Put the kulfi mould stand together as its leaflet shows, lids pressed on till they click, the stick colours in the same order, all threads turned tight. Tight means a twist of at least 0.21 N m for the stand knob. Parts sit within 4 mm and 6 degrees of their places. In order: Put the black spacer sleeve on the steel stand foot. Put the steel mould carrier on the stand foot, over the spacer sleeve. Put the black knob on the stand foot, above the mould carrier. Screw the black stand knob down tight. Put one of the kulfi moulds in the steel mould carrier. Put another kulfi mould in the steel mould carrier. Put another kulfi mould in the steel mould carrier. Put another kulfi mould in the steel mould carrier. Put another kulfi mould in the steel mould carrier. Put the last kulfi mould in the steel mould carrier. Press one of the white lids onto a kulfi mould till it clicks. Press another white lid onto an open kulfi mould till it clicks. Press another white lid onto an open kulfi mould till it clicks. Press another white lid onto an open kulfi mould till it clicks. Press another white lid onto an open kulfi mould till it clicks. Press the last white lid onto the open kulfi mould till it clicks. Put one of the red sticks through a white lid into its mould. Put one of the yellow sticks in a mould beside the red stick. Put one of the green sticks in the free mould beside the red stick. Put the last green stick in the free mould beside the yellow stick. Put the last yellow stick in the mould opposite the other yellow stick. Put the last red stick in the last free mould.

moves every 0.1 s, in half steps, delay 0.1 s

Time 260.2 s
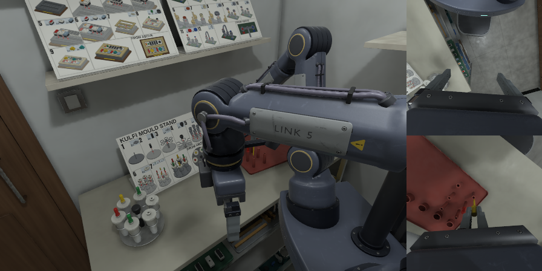C531 R547641465499600500461500408011e576529416 L504590325500600500510500401110e566528278

R371472459
R365488454
R364492449
R369494443
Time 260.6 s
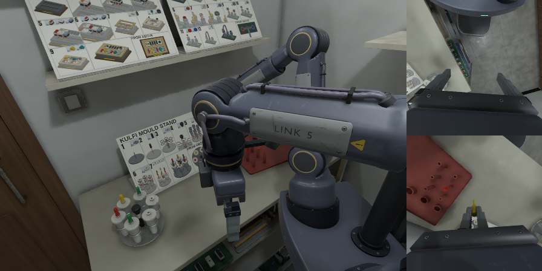C531 R522634457500600500461500408011e573530419 L504590325500600500510500401110e567528278

R372494438e439524535
R377494433
R381494426
R385492417
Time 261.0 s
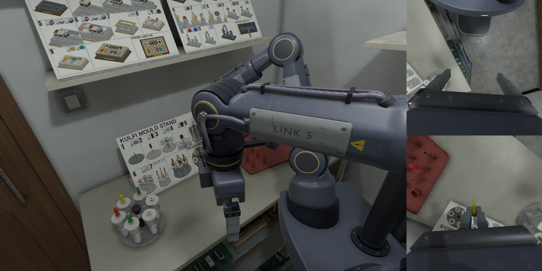C531 R495633445500600500461500408011e560535426 L504590325500600500510500401110e567528278

R391492409
R399494405
R404494400
R408494391
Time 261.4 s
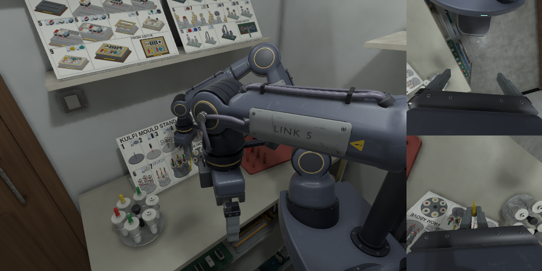C531 R473632428500600500461500408011e544540426 L504590325500600500510500401110e567528277

R413492387
R418492384
R424494383
R428494382
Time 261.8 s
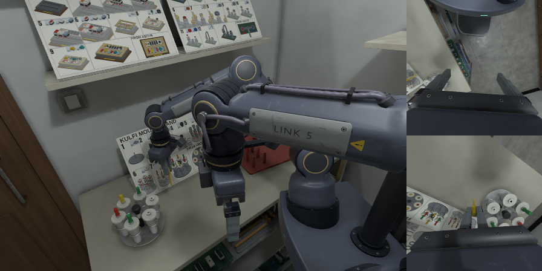C531 R454631405500600500461500408011e527547418 L504590325500600500510500401110e567528277

R434494388
R451496415e449540451
R470498444e465530467
R487498472
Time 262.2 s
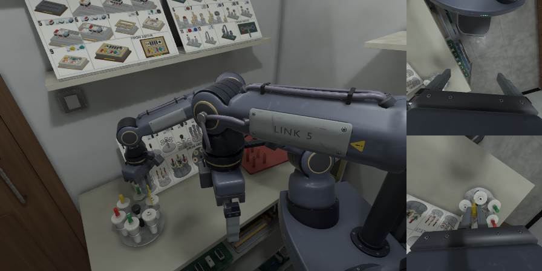C531 R440630383500600500461500408011e514555406 L504590325500600500510500401110e567528277

hold
hold
hold
hold
R502498500
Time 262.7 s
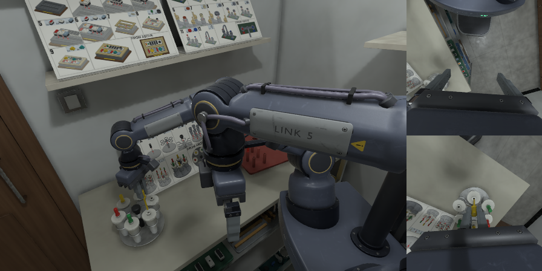C531 R438630380500600500461500408011e512557404 L504590325500600500510500401110e567528277

R500504500
R500514502503500503500
R500522502
R502522501
R502528500
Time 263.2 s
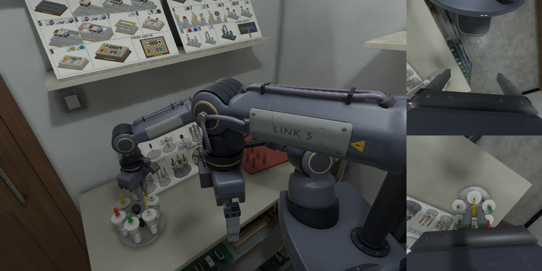C531 R438633380498600501461500408011e512557404 L504590325500600500510500401110e567528277

R502542500
R502552500
R502558500
R504548499
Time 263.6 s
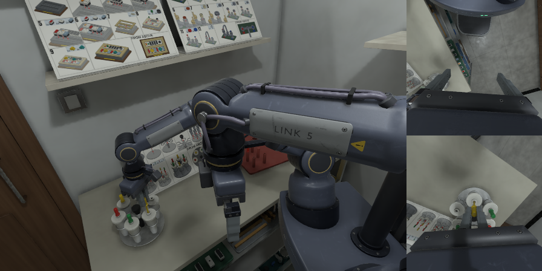C531 R438641380499600501461500408011e510560404 L504590325500600500510500401110e567528277

R504536499
R502518500
hold
hold
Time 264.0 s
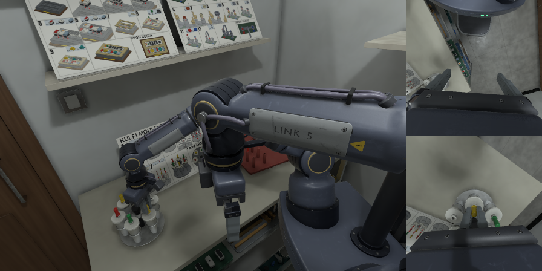C531 R438649380499600501461500408011e508562404 L504590325500600500510500401110e567528277

hold
hold
hold
R504498499
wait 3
R502498500500500500513
R502496500
hold
